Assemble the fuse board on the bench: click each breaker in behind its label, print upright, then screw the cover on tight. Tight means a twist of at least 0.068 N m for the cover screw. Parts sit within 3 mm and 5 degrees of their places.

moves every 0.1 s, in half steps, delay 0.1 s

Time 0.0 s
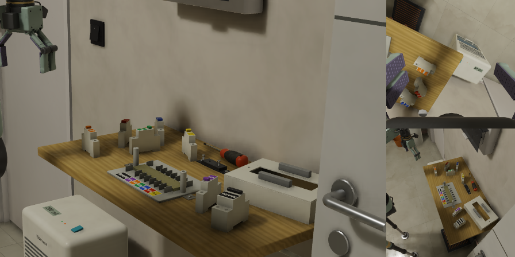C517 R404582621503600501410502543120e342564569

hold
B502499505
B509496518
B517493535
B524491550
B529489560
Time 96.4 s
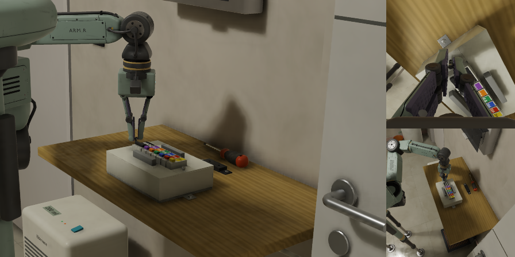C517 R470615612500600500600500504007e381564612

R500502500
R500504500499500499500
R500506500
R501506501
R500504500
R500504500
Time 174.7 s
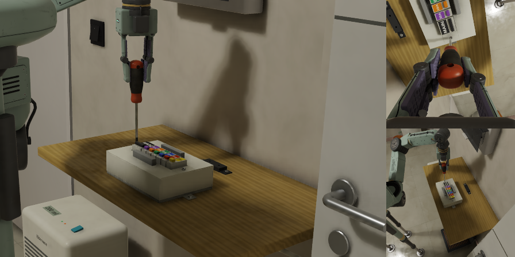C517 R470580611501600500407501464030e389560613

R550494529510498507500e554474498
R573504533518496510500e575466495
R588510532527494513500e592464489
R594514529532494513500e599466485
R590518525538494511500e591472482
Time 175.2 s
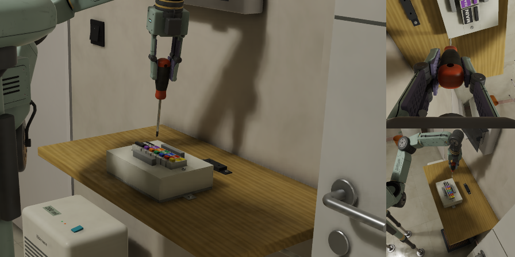C517 R487580619491599514408497461030e406553612

R587524522542494507500e585478479
R584528524541494505500e583486479
R584530527538494508500
R587534533531494512500
R581540536525494515500
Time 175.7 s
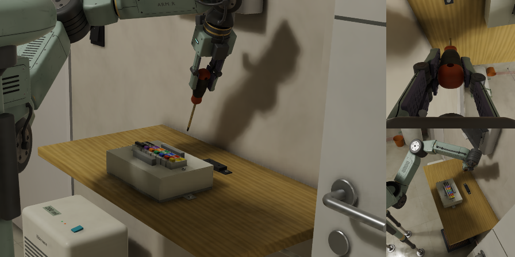C517 R510587626480587545411503455030e431549607

R560560534521494513500
R535576528520496512500e554536496
R514572523513498507500e525528503
R502556517503498503500
R501542504492500497500
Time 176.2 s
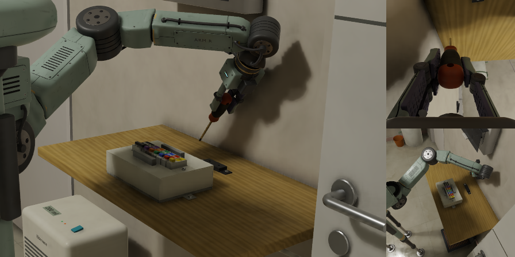C517 R522603634469576556413500451030e450557604

R506536492485500493500
R512542478472500485500
R516552473462500478500
R515554475458500476500e471536530
R515556475458500476500e471538530
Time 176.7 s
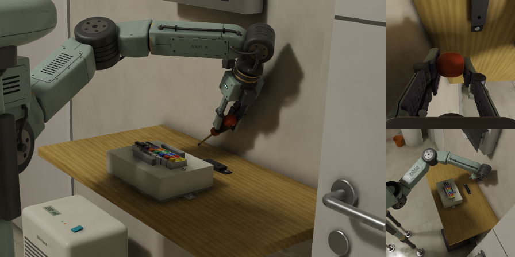C517 R524614630477588541413500451031e449563609

R512560478459500478500
R510558482461500479500
R507554487464500479500
R504546493469500482500
R502540496478500488500
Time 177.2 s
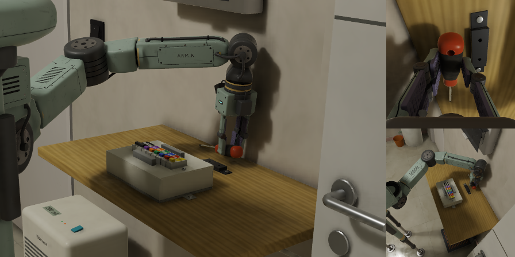C517 R527628625495599509413500451031e441575616

R500534497485500493500
R501522499492500494500
hold
hold
R501502501500500500500
hold
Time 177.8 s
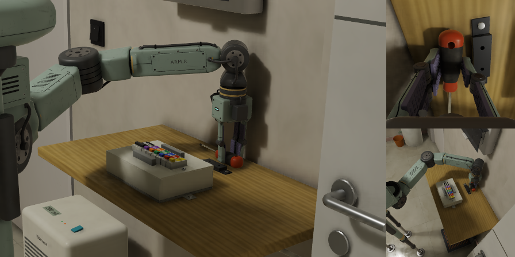C517 R527632625500600502413500451030e437581619

hold
hold
R500500500
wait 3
R500500500500500500511
hold
hold
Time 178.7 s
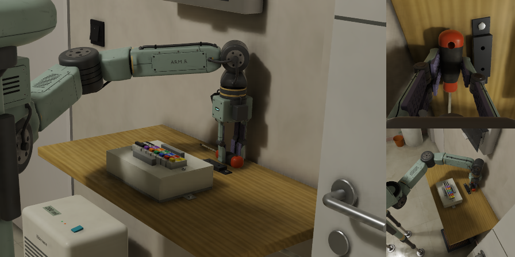C517 R527632625500600502413501451030e437581619

hold
hold
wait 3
R500498500497500500500
hold
R500500500497500500500
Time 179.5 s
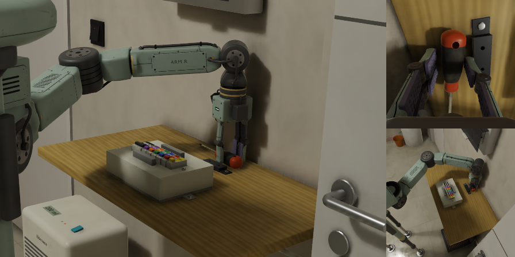C517 R527632625500600501413500451041e437581619

hold
R500500500
hold
R500490500501500499500
R500478500503500497539
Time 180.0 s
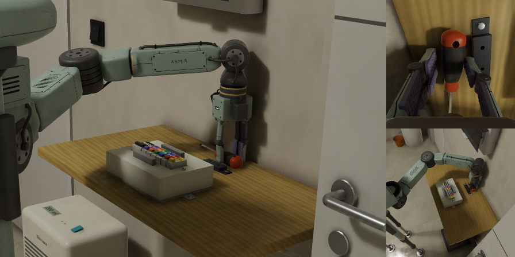C517 R527632625500600500413500451041e437582619

R499458499513500485500
R497438497526500467500
R496428498538500450500e395466512
R494430497547500439500e381472509
R492438494548500437500e384486503
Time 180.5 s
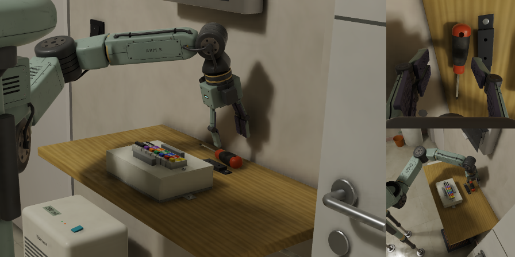C517 R526617625527594522418535455067e424576621

R490442490547500439500
R489452488536502454500
R492462489522502471500
R494476494510500485500
hold
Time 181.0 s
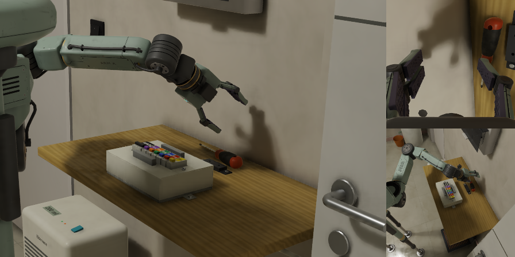C517 R524604622561563548442577474080e401575621

hold
hold
hold
hold
hold
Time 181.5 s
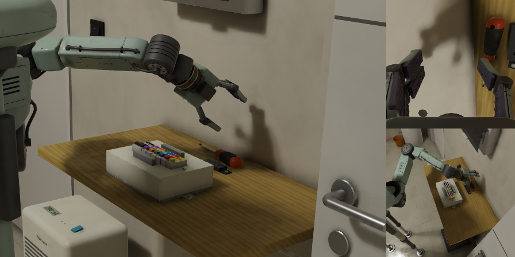C517 R523604622562562549443578474080e400575621

hold
hold
hold
hold
hold
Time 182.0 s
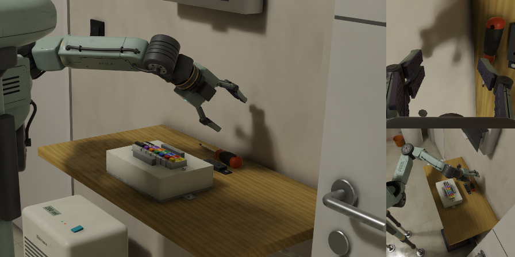C517 R524604622562562549443578474080e400575621

done
